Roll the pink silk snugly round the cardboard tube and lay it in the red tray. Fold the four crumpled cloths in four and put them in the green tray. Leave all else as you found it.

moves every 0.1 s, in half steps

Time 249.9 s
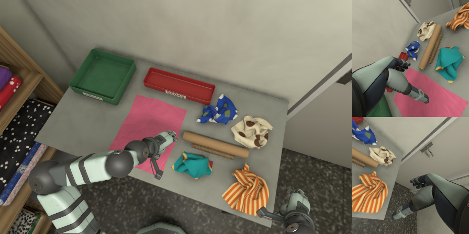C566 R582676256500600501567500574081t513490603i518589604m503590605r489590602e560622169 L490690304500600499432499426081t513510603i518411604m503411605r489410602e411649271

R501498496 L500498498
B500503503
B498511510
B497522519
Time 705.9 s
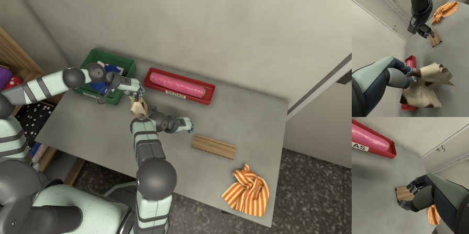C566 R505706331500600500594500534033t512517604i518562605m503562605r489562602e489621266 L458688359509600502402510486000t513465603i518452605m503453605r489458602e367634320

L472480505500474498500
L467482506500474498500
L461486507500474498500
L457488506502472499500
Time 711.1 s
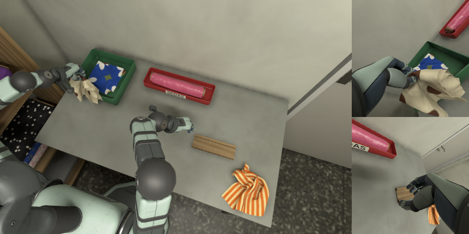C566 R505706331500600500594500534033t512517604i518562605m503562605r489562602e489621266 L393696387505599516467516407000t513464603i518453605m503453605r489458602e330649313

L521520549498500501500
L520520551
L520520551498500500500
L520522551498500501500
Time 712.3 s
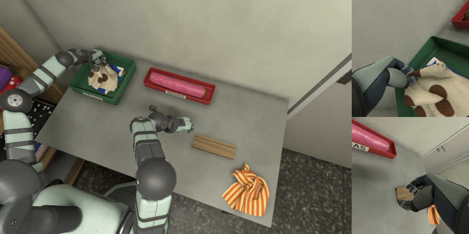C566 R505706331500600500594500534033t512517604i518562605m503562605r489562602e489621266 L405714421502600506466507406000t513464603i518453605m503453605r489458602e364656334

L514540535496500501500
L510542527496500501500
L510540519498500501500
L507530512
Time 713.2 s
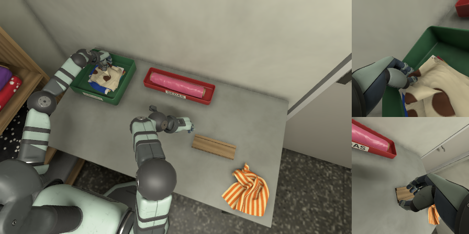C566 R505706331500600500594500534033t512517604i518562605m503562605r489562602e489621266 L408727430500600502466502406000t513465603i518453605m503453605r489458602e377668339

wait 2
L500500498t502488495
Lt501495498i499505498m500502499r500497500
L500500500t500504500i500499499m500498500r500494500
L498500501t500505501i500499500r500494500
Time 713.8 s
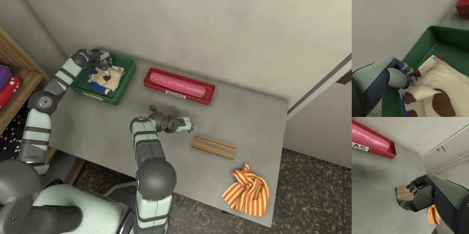C566 R505706331500600500594500534033t512517604i518562605m503562605r489562602e489621266 L408727430500600502466502406000t512465603i518452605m503453605r489456602e378668339

L498500501t500510501i500495500m500494500r500492500
L500496502500500498500t500506501i500497500m500497500r500496500
L500496500t500506500i500495500m500495500r500494500
L500494502t500502500i500498500m500498500r500497500
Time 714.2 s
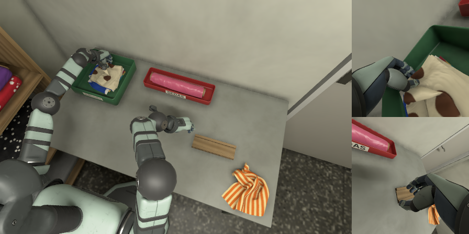C566 R505706331500600500594500534033t512517604i518562605m503562605r489562602e489621266 L408727431501600502466503406013t512474604i518448605m503448605r489448602e380670339

L499486504502498499500t500504500i500496500m500495500r500495500
L499476504t500502500i500498500m500498500r500498500
L500464502502500499500t500504500i500496500m500497500r500496500
L500458498t500502500i500498500r500498500
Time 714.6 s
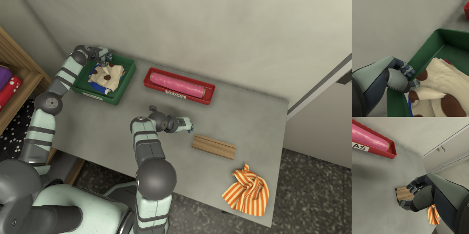C566 R505706331500600500594500534033t512517604i518562605m503562605r489562602e489621266 L408723433502600503467504406019t512476604i518445605m503444605r489444602e382670339

L499456489502500500500t500503500i500497500m500497500r500497500
L497458481
L494460474t500502500i500498500m500498500r500498500
L494464467t500502500i500498500m500498500r500498500
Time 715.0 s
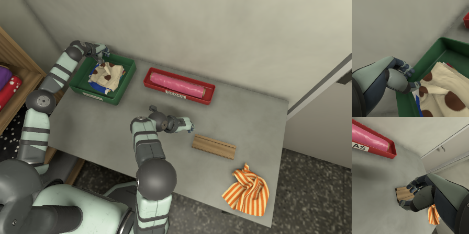C566 R505706331500600500594500534033t512517604i518562605m503562605r489562602e489621266 L407713430502600505466505406026t512480604i518441605m503441605r489441602e378662337

L494466466
L495466464t500502500
L495470462i500499500r500499500
L494474459500500498500
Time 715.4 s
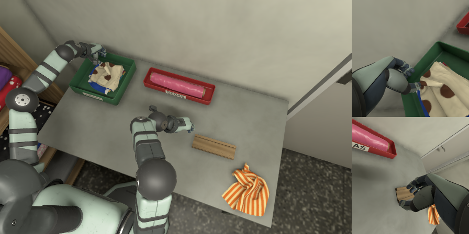C566 R505706331500600500594500534033t512517604i518562605m503562605r489562602e489621266 L406706423502600505466505406029t512481604i518440605m503440605r489439602e369653334

L491482456e450484485
L489486454502500499500
L489488454
L492488452502500500500
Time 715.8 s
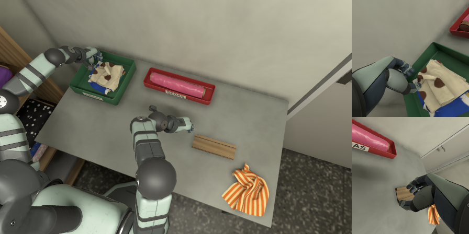C566 R505706331500600500594500534033t512517604i518562605m503562605r489562602e489620266 L404703414503600506467507406030t512482604i518439605m503440605r489439602e357649329

L493488457502500500500
L493490463502500499500
L495492472
L497494479
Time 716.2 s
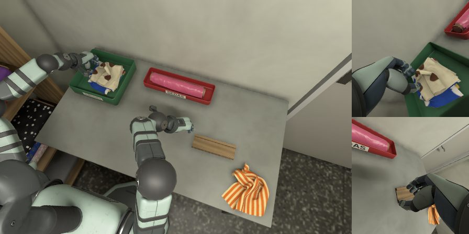C566 R505706331500600500594500534033t512517604i518562605m503562605r489562602e489620266 L402701406503600508467509406030t512482604i518439605m503440605r489439602e350647325

hold
hold
L500498498
hold
L501498496500502500500
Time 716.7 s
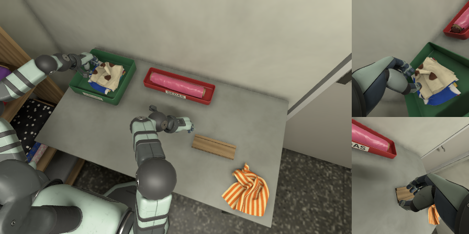C566 R505706331500600500594500534033t512517604i518562605m503562605r489562602e489620266 L402701405503600508467508406030t512482604i518439605m503440605r489439602e349647325

L499500498502506500500
L498504501504512501500
L497508505504520499500
L496510507504526499500
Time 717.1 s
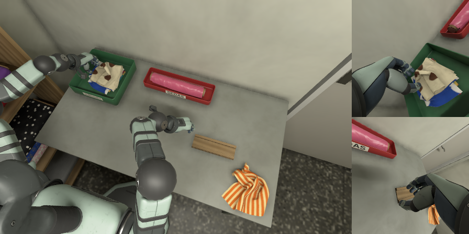C566 R505706331500600500594500534033t512517604i518562605m503562605r489562602e489620266 L401702406504599509458510410030t512482604i518439605m503440605r489439602e347648325

L494510507504528499500
L494510507504528499500t501500500i500501500r500501500
L496510507506528500500t501496500i500502500
L496510507506528501500t500499500i500501500
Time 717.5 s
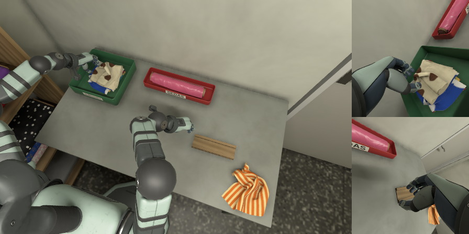C566 R505706331500600500594500534033t512517604i518562605m503562605r489562602e489620266 L400705408507599511442513420029t512482604i518440605m503440605r489439602e344652325

L496510507506528501500t500498500i500501500m500501500
L496510507504528499500t500501500i500499500
L494512507504528499500
L496512507506528500500m500499500
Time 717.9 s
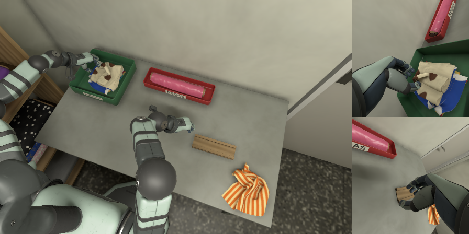C566 R505706331500600500594500534033t512517604i518562605m503562605r489562602e489620266 L399708410510599514424516437027t513480604i518440605m503441605r489440602e343655327

L499512506504528499500i500501500m500500501
L499512506504528499500
L498514508505528497500t500497500m500501500
L496514507503528497500t500500501
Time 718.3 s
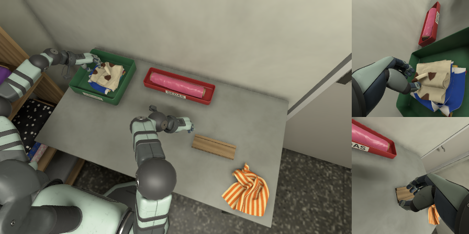C566 R505706331500600500594500534033t512517604i518562605m503562605r489562602e489620266 L398711413514598515412520456027t513480604i518441605m503441606r489440602e346659330

L497514505503530497500
L500514506505528497500t500501500r500501500
L500514508504528499500
L499514506502528499500
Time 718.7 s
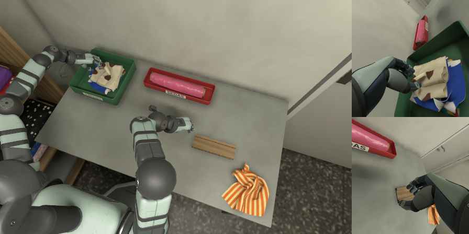C566 R505706331500600500594500534033t512517604i518562605m503562605r489562602e489620266 L398715415519597513405522477027t513480605i518441605m503441605r489440602e352665334

L499514504503526497500
L499512504503522497500
L500508502502516499500
L500506500502512500500
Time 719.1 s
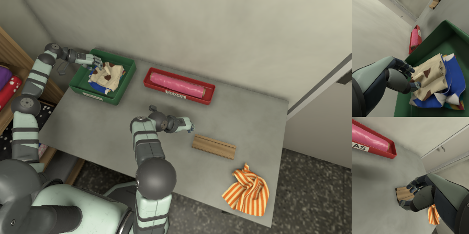C566 R505706331500600500594500534033t512517604i518562605m503562605r489562602e489620266 L397718417523597511403524494027t513480604i518441605m503441605r489441602e360674339

hold
hold
hold
hold
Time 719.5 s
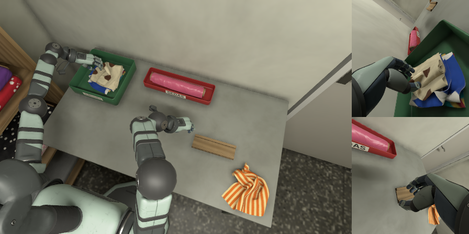C566 R505706331500600500594500534033t512517604i518562605m503562605r489562602e489620266 L397718417524597511403524497027t513480604i518441605m503441605r489441602e363677340

hold
L501498494
L502498492
hold
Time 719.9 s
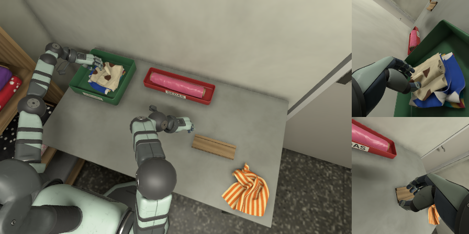C566 R505706331500600500594500534033t512517604i518562605m503562605r489562602e489620266 L397718417523597511403524496027t513480604i518441605m503441605r489441602e362676339

L502496492
hold
hold
L506498493500494500500
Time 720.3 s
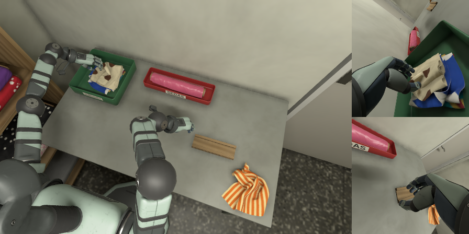C566 R505706331500600500594500534033t512517604i518562605m503562605r489562602e489620266 L397718416523597511403524496027t513480604i518441605m503441605r489441602e362676339

L511500490497486503500
L516500486497480505500
L521500483494474507500t500501500i500499500m500499500r500499500
L523500483494470507500
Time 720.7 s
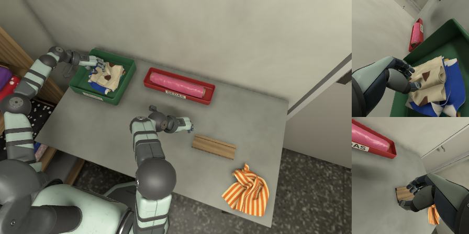C566 R505706331500600500594500534033t512517604i518562605m503562605r489562602e489620266 L401719414517598511404520478028t512481604i518441605m503441605r489440602e355667336

L522502485494470507500
L524502486494472509500e494484492
L522502485494472509500t500501500m500499500r500499500
L522502485494470507500
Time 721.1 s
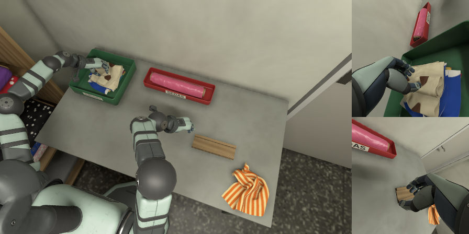C566 R505706331500600500594500534033t512517604i518562605m503562605r489562602e489620266 L405720412510599509410513459029t512481604i518440605m503440605r489440602e352662334

L522502485494470507500
L524508486494472507500
L526512486492472506500
L526518488490474506500
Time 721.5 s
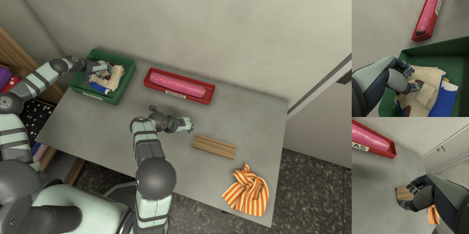C566 R505706331500600500594500534033t512517604i518562605m503562605r489562602e489620266 L410722409503600506421506439030t512482604i518440605m503439605r489439602e354659333

L525524490490476506500
L519528490493484502500
L512526493498492501500
L505518495
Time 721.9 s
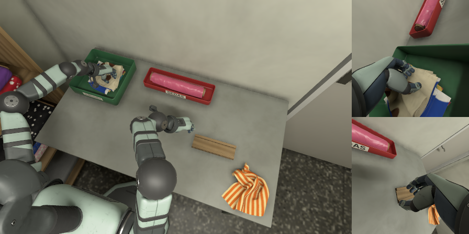C566 R505706331500600500594500534033t512517604i518562605m503562605r489562602e489620266 L414728407500600501429500429030t512482604i518440605m503439605r489439602e358660335

L501514496500500500500
hold
hold
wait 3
L500498500
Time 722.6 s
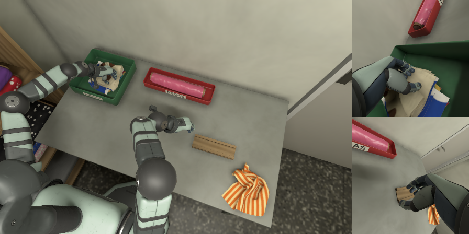C566 R505706331500600500594500534033t512517604i518562605m503562605r489562602e489620266 L414730407500600500429500429030t512482604i518440605m503439605r489439602e358661335

hold
L500498498
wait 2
L494498499
L487496503
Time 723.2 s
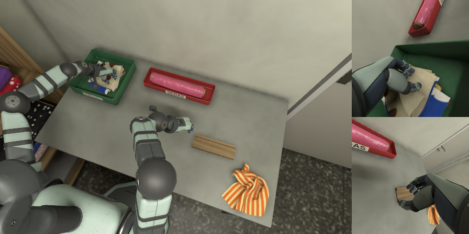C566 R505706331500600500594500534033t512517604i518562605m503562605r489562602e489620266 L413730408500600500429500429030t512482604i518440605m503439605r489439602e357661335

L480496505
L474498506
L471498507
L471496509
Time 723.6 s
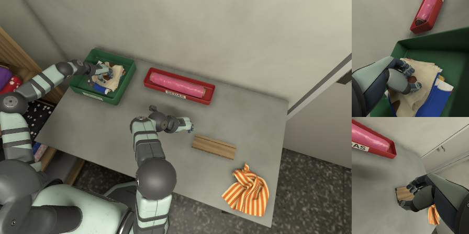C566 R505706331500600500594500534033t512517604i518562605m503562605r489562602e489620266 L409730409500600500429500429030t512482604i518440605m503439605r489439602e355662335

L471494509500498500500
L471494507
L473492508
L473492508
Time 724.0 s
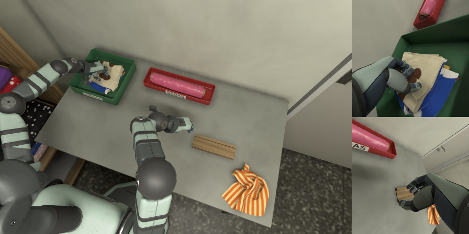C566 R505706331500600500594500534033t512517604i518562605m503562605r489562602e489620266 L401729412500600500430500429030t512482604i518440605m503439605r489439602e354662334

L476492506
L478492505
L484492504
L489494501
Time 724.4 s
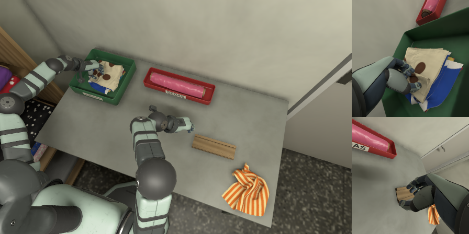C566 R505706331500600500594500534033t512517604i518562605m503562605r489562602e489620266 L397727414500600500430500429030t512482604i518440605m503439605r489439602e353662334

hold
hold
L500498498
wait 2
L501490496
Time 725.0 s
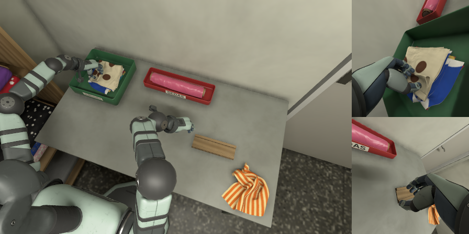C566 R505706331500600500594500534033t512517604i518562605m503562605r489562602e489620266 L396727414500600500430500429030t512482604i518440605m503439605r489439602e353662334

L503480497500502502500
L508476494
L515478491
L523488489
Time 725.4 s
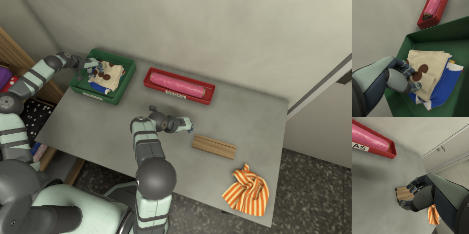C566 R505706331500600500594500534033t512517604i518562605m503562605r489562602e489620266 L398723413499600500429500429030t512482604i518440605m503439605r489439602e354659333

L530498487
L530508487
L528514489
L521520489
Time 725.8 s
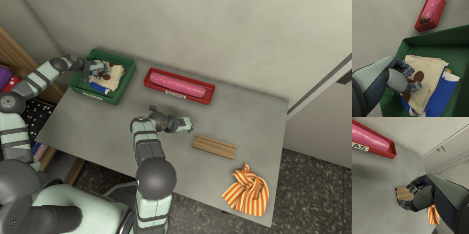C566 R505706331500600500594500534033t512517604i518562605m503562605r489562602e489620266 L403725411499600500429499429030t512482604i518440605m503439605r489439602e355659334

L515522491
L508518494e500520506
L505512497e502518507
L501506496
